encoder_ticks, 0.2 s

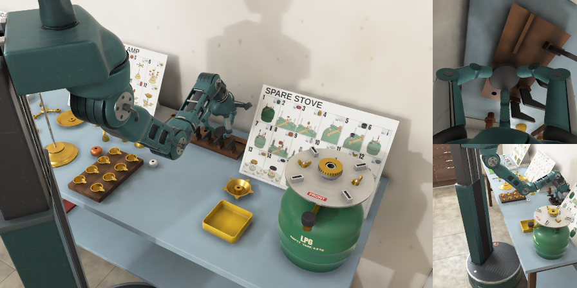R joints -43 35 76 -8 -72 -168, 493 364 38, 0 0 -100, -86 -51 0, 48, tips 0 -33 142, 28 16 142, -28 16 142. Torso joints 593. Base. Camera 35 -788 928, 28 74 -61, 94 -35 0
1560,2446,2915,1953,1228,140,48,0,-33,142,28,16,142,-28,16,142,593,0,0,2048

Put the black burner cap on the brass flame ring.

1559,2455,2961,1949,1177,144,33,0,-9,129,0,-1,122,0,-1,122,593,0,0,2048
